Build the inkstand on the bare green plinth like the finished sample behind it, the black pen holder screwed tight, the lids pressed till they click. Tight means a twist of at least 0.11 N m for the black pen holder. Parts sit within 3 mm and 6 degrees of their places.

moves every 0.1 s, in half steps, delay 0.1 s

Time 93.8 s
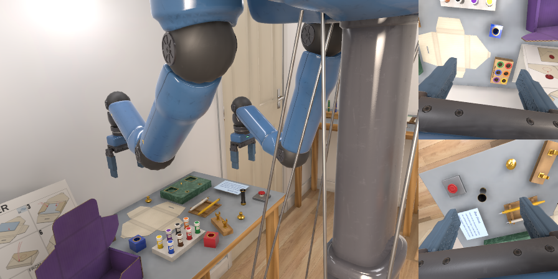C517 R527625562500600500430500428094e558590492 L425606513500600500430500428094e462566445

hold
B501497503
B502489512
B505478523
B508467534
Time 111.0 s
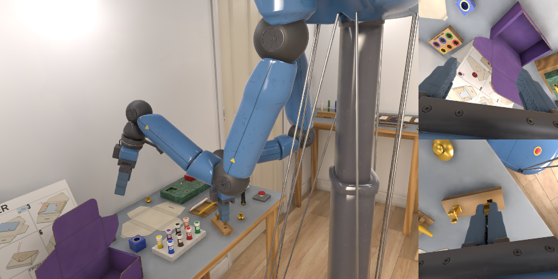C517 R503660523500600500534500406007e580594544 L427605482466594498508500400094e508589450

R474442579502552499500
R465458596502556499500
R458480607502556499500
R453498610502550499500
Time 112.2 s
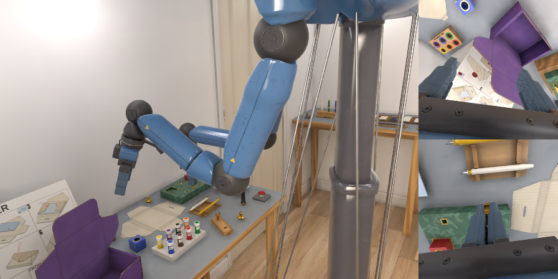C517 R471653585501600499446500416007e542593549 L427605482466594498508500400094e508589450

R477524530501508502500
R490514510
hold
R499500498
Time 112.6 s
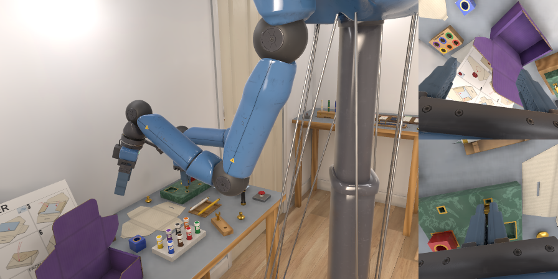C517 R465658593500600500439500421007e534590555 L427605482466594497508500400094e508589450

hold
R500502500
R500508500500502500500
R501516502
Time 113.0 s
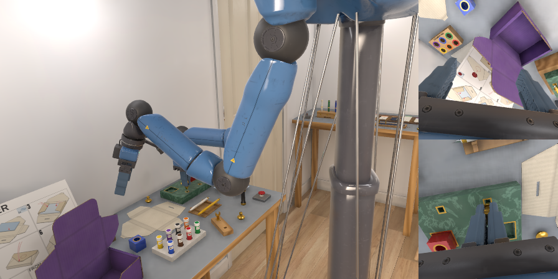C517 R465658593500600500439500421007e534590555 L427605482466594497508500400094e508589450

R500518500
R500518500
R500516500
R502512499
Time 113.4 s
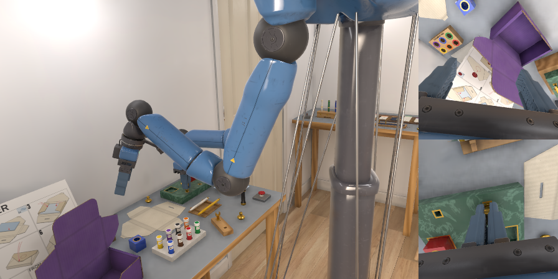C517 R465662593500600500438500422007e534590555 L427605482466594497508500400094e508589451

R502506499
hold
hold
R502500499500500500516
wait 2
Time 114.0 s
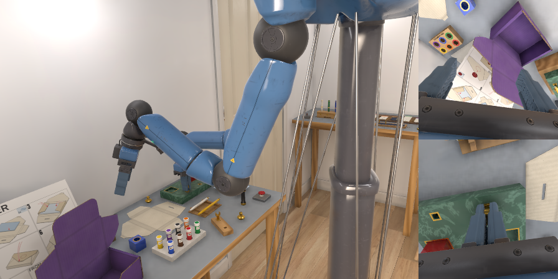C517 R465664593500600500438500422007e534590555 L427605482466594497508500400094e508589451

hold
R500498500
hold
R498496501
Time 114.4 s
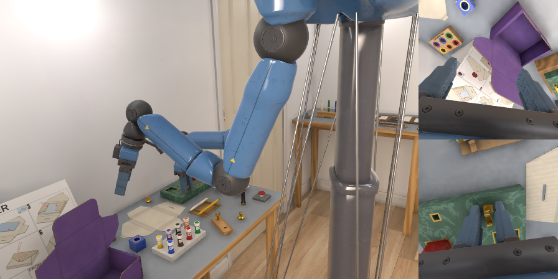C517 R465664593500600500438500422023e534590555 L427605482466594497508500400094e508589450

R498482501
R502468499
R506458491500496500500
R512454479500490500504
